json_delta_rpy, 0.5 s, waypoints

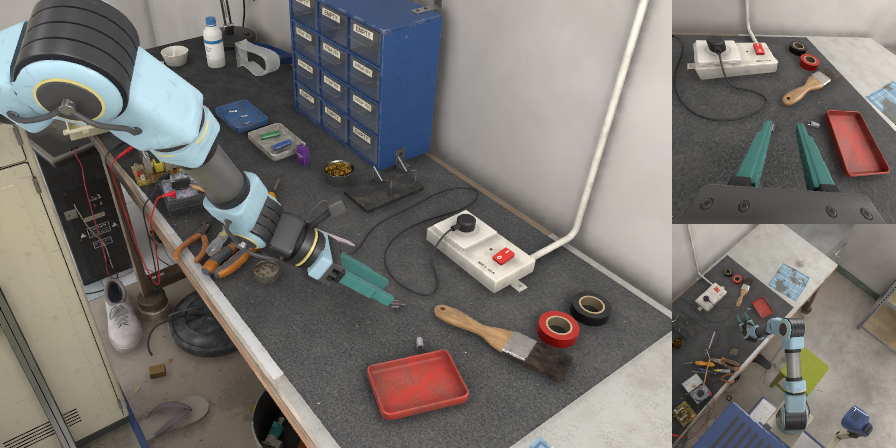R 762 -457 811, 66 -43 -61, -45 -88 13, 35. Camera 310 -1012 1508, 43 66 -62, 83 -56 -1

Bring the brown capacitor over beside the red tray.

{"arm": {"position": {"x": 5.1, "y": 14.6, "z": -3.0}, "rotation": {"roll": 5.5, "pitch": -4.7, "yaw": -0.1}}}
